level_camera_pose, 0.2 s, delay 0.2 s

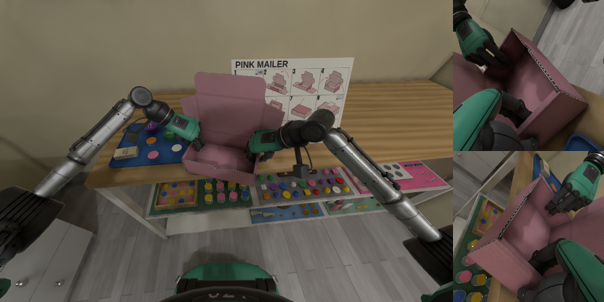R 105 397 315, 8 97 24, -96 1 28, 5, tips 15 39 124, 23 59 124, 6 59 125, -10 43 56, -22 42 51. L -115 396 372, 8 96 26, -96 1 29, 5, tips 15 -37 124, 23 -58 124, 6 -57 125, -10 -43 55, -22 -42 50. Base. Head 0 41. Camera 440, 0 75 66, 100 0 0
R526599329508597524404501528005t500500500i500500500m500500500r500500500l500500500 L471599343508596526404501529005t500500500i500500500m500500500r500500500l500500500 B500500500 E500500

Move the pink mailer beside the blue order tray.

R526599329508597524404501528013t500494500i500505500m500506500l501499501 L471599343508596526404500528013t500506500i500495500m500494500r500500501l501501501 E499500
